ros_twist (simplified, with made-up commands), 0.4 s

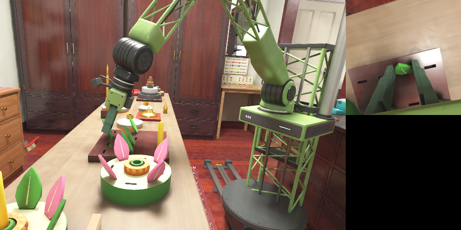R 966 -5 844, 28 -16 -95, -50 -87 0, 33. Base. Camera 1169 643 1077, -55 -79 -25, -83 56 7

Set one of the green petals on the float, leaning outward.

twist: {linear: {x: 0.026, y: 0.060, z: 0.109}, angular: {x: -0.01, y: -0.04, z: -0.08}}
gripper: {position: 0.033}
cmd_vel: {linear: {x: 0.000, y: 0.000}, angular: {z: 0.000}}
